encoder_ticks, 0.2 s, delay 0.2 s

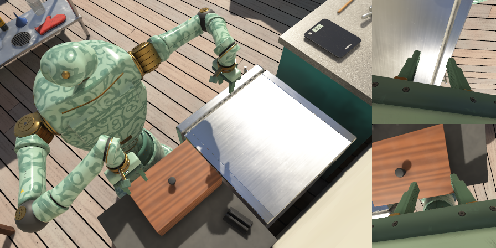R joints 103 27 -75 119 132 -129 136, 429 -74 234, 27 1 -96, 2 -100 0, 60. L joints 139 96 -110 125 153 -141 -4, 322 440 213, 0 0 -100, -100 -1 0, 50. Torso joints 304. Base. Camera 827 -47 1177, -43 23 -87, 62 77 -10
3223,2350,1194,3399,3555,576,3597,60,3635,3142,797,3470,3792,448,2004,50,304,0,0,2048

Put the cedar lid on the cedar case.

done
